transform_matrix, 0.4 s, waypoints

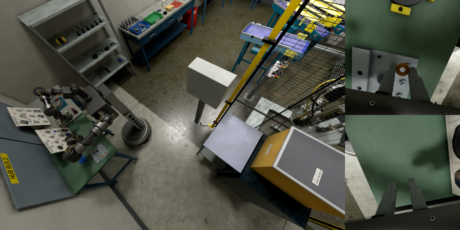R 436 -270 976, 0 0 -100, 100 6 0, 24. L 406 155 937, -1 0 -100, -100 -7 1, 24. Base. Camera -130 1108 2245, -25 -35 -90, -69 71 -9
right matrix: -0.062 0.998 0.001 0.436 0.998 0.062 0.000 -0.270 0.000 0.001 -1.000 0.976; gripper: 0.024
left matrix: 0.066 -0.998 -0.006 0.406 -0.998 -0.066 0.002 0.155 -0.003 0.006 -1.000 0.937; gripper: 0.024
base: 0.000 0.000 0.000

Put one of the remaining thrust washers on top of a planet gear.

left matrix: 0.067 -0.998 -0.003 0.440 -0.998 -0.067 -0.003 -0.007 0.003 0.003 -1.000 0.955; gripper: 0.013
